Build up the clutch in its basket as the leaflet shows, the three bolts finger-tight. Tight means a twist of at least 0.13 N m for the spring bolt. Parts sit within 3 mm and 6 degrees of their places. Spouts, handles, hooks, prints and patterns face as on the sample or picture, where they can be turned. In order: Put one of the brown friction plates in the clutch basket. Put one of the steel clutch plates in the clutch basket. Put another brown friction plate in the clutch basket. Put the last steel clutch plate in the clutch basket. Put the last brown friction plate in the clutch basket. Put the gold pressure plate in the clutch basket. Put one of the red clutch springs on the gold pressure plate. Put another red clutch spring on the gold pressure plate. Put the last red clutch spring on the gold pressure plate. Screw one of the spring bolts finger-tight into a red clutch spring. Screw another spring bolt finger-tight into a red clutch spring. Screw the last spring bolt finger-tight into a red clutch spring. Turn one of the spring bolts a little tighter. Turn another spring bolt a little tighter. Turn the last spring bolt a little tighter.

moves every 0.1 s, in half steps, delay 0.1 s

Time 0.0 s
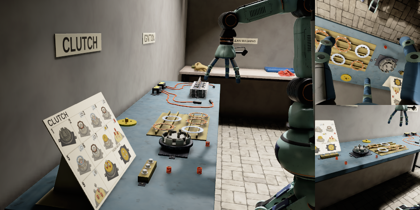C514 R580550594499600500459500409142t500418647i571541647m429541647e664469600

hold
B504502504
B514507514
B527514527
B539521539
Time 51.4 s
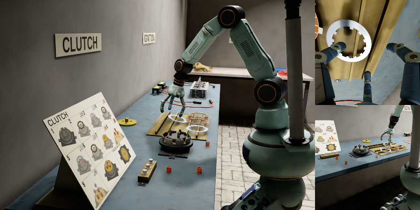C514 R524605653476597506415476547089t500443646i544525647m458525647e587483612

Rt500508500i490494492m510494490
Rt500508500i490494489m511493488
Rt500511495i489494489m510494492
Rt500512492i490494493m510494496
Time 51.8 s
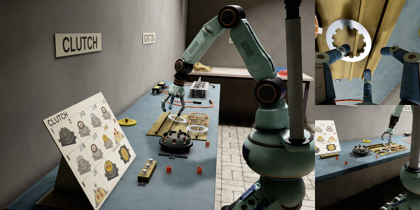C514 R524605653476597506415476547065t500451647i533519640m470518637e587483612

Rt500512489i490495496m509495498
Rt500513490i492495499m505497499
Rt500510493i495497499m505497499
Rt500508497i496497500
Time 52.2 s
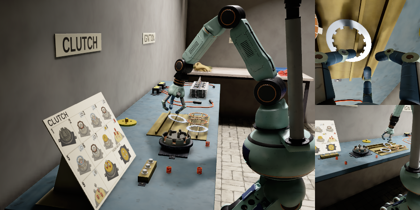C514 R524605653476597506415476547038t500467636i522513633m480511633e587483612

Rt500505499m502499500
Rt500505500i498499500
Rt500504500
Rt500503499i498499499m501499499
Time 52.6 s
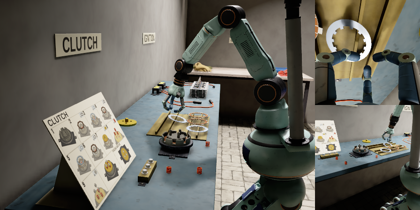C514 R524605653476597506415476547027t500475633i518510633m483510632e587483612

Rt500506497i493496496m506496496
Rt500502499i497499499m503499499
Rt500505498i494497496m507496496
R498508500t500499502i504502502m497502502
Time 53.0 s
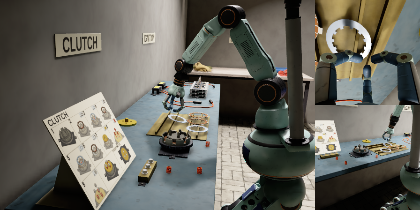C514 R524605653476597506415476547018t500481631i513508631m486508630e587483612

R496522501
R493530503m495503503
R491532502500498500500
R494528501
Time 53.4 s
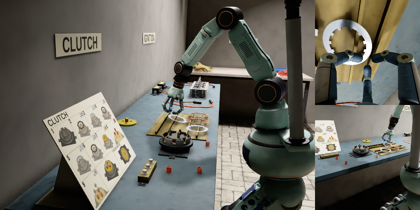C514 R523609653476597506415476546023t500480633i517509632m484509632e583486614

R496520501
R498510500
R498504500
hold
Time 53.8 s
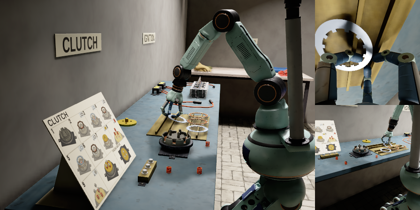C514 R522613653476597506414476546023t500480632i517510632m483510632e582488615

hold
R500502500t500505500i496498500m504498500
hold
Ri496498500m504498500
Rt500499500i499499499m501499499
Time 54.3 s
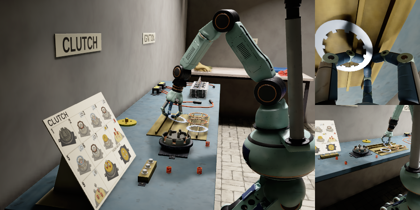C514 R522613653476597506414476546018t500483632i515509633m485509633e581488615

Rt500501499i497498498m502498498
Rt500502498i497498497m503498497
Rt500503499i496497498m504497498
hold
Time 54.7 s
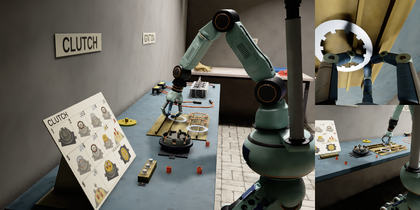C514 R522613653476597506414476546014t500484631i513508631m488508631e581488615

Rm502498499
Rt500503499
Ri497498498m502498498
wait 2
R500492500
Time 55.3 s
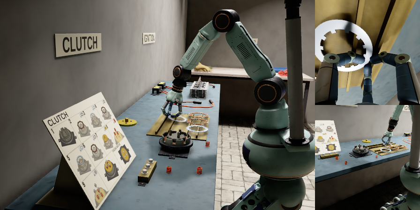C514 R522613653476597506414476546012t500485631i512508632m489507631e581488615

R500484500
R501488496499494496500
R501494494498488491500
R499496496497486487500
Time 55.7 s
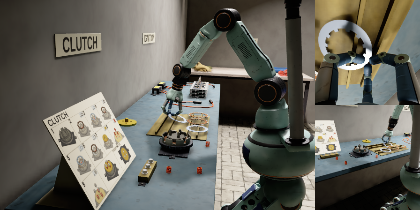C514 R523611653478597505412478543011t500485631i510507631m489507631e582487615

R497498495497486485500
R495500495497484485500
R495500495499484485500
R497500493499484485500
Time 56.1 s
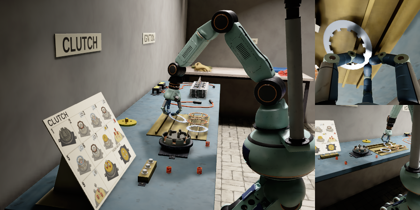C514 R522610652488599501406489533010t500485632i510507630m490507630e580488615

R497500493499486487500
R497500495499488487500
R497500497500490490500t500503499m502498500
R499500498
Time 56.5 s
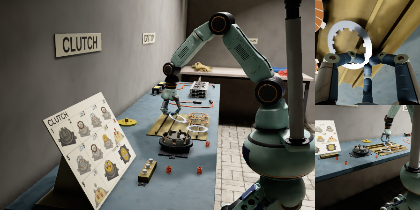C514 R522610650498600500403498524010t500485632i509507630m490506630e577491615

Ri499498500
Rt500504498
hold
R498500500
R491502502
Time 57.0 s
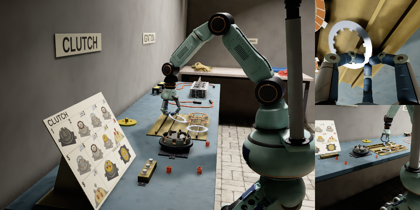C514 R522610650499600500402500522009t500485633i509506631m491506631e576491615

R483504504
R478504507
R475502509
R475502509
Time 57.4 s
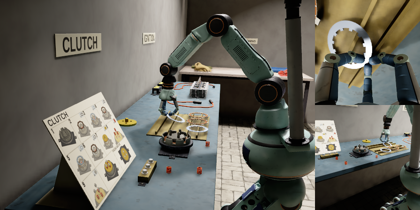C514 R519611651500600500402500522009t500485633i509507631m491507631e574493616

R475502509
R475506509
R478508507500498500500
R485512505
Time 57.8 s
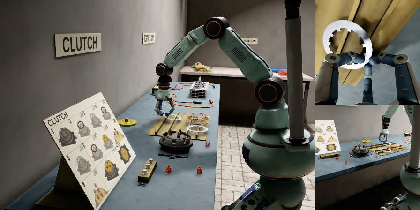C514 R513612653500600500402500522009t500486632i509507631m491507631e570497618

R493516503
R498512501
hold
hold
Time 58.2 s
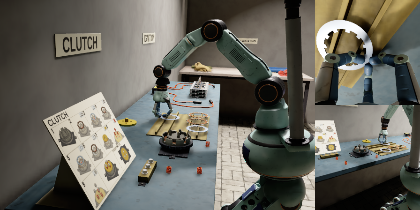C514 R511614653500600500402500521009t500486632i509508632m491508632e569499619

Ri498497498m502497498
Rt500501500i501498499m499498499
Rt500497500i505501500m495501500
Rt500493501i509502501m491502501
Rt500493501i509503501m491503501
hold
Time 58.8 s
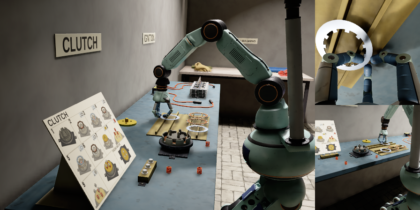C514 R511614653500600500402500521018t500482632i515509632m486509632e569499619

Rt500496501
Rt500496502
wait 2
R500500500
R500492500t500497502
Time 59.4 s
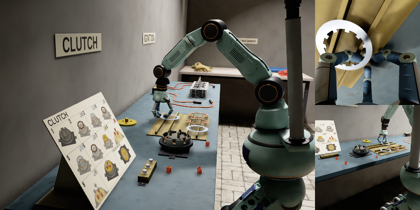C514 R511614653500600500402500521027t500479632i519511633m481511633e569499619

R500482500t500497502
R500468500t500500501
R500460500t500502499
R500464502
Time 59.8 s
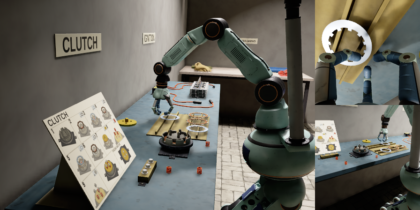C514 R511609653500600500402500521028t500477634i519511633m481511633e571497618

R500474502
R500486500
hold
hold
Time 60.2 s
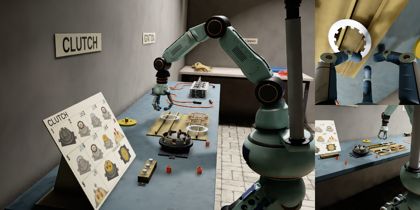C514 R511604653500600500402500521027t500478633i519511633m481511633e573495617

hold
R517502496
R534504494
R537504492501502502500
R530504493
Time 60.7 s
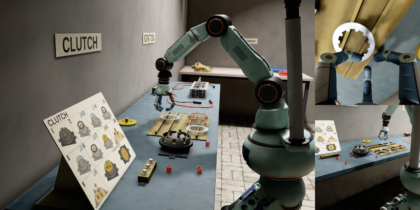C514 R515605653500600500402500521027t500478633i519511633m481511633e575493616

R517502496
hold
hold
hold
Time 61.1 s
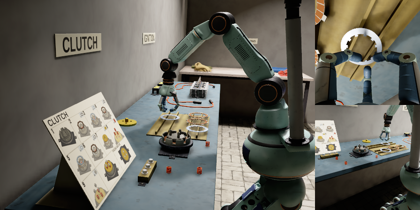C514 R519605652499600500403499522027t500478633i519511633m481511633e577491615

Rt500493506i506503506m494503506
Rt500479513i522513515m478513515
Rt500455516i538522516m462522516
Rt500453509i544526508m455526508
Rt500465502i531518501m469518501
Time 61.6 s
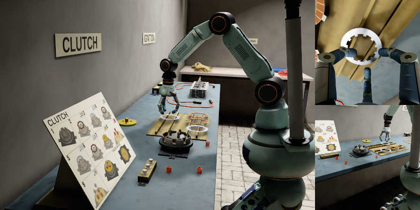C514 R519605652499600500403499522069t500458646i537521647m463521647e577491615

Rt500479497i519511497m481511497
hold
hold
Rt500492497i499499499m501499499
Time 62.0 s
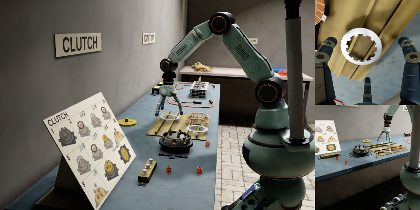C514 R519605652499600500403499522142t500420647i570540647m430540647e577491615

Rt500481490i493496502m507496502
Rt500479487i492495502m508495502
Ri491495502m509495502
Ri492496501m508496501
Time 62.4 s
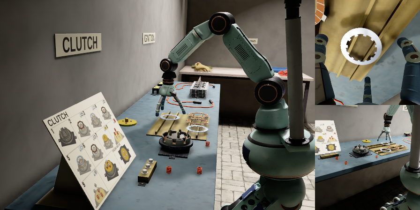C514 R519605652499600500403499522142t500403639i566538648m434538648e577491615

Ri493496500m507496500
Ri493496500m507496500
Ri493496499m507496499
Ri493496499m507496499
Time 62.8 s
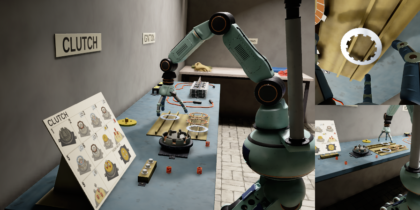C514 R519605652499600500403499522140t500396633i556533649m444533649e577491615

Ri494496499m506496499
Ri494496498m506496498
hold
Rt500514509
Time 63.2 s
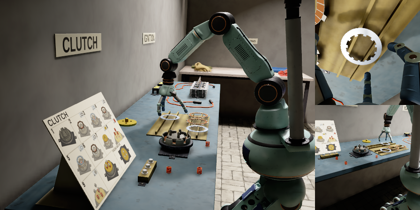C514 R519605652499600500403499522127t500396633i548528648m452528648e577491615

Rt500501501
Rt500497498
Rt500493495
Rt500495497
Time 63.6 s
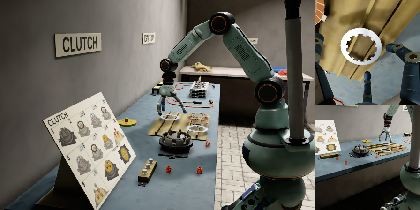C514 R519605652499600500403499522121t500400636i545526646m454526646e577491615

hold
Rt500498499
Rt500499499
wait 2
R500518500
R500534500500498500500
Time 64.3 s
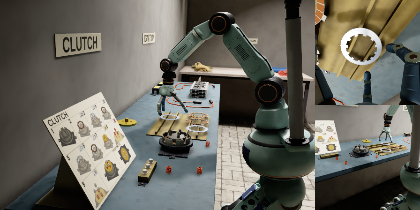C514 R519606652499600500403499522124t500394632i546526646m454526646e576491615

R500536500
R500528500
R502516499
hold
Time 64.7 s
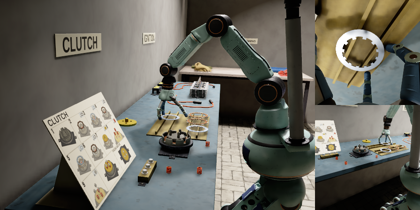C514 R519612652499600500402499521124t500394632i546526646m454526646e574494617

R500500500
hold
Rt500516510i495497500m505497500
Rt500537514i491495500m509495500
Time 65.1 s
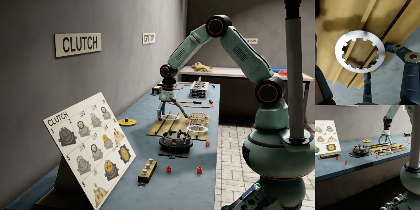C514 R519613652499600500402499521122t500397634i545526646m455526646e574494617

Rt500536513i496498500m505498500
Rt500526506i496498500m504498500
Rt500509502i498499500m502499500
Rt500500501i496497500m504497500
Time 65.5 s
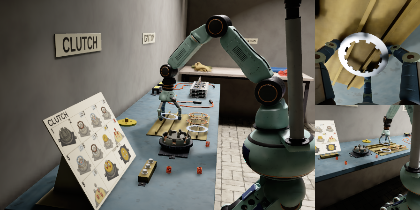C514 R519613652499600500402499521091t500432647i540523647m460523647e574494617

hold
Rt500505500i494496499m506496499
hold
Rt500507499i493496499m507496499
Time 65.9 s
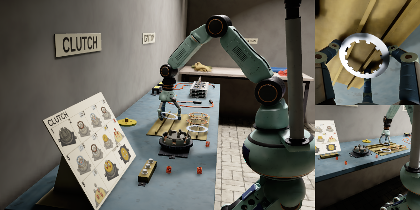C514 R519613652499600500402499521083t500433647i535520646m465520646e574494617

Rt500505500i493496500m507496500
R500498500t500505500
R500484500
R500470500t500507500i495497499m505497499
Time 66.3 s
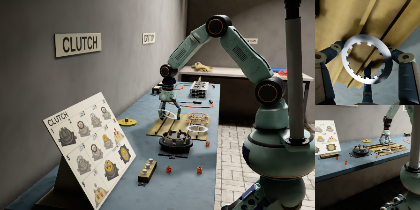C514 R519612652499600500402499521071t500438647i529517646m471517646e575493616

R500466500i498499500m501499500
R500470500t500505500i504503500m495502500
R500482500t500506500i509505501m491505501
R500494500t500513500
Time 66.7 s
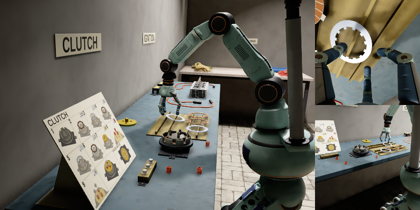C514 R519606652499600500402499521066t500444647i529517646m470517646e577491615

Rt500512500
R500500500t500501500i500500499m500500499
Rt500502500i501501500m499501500
Rt500503500
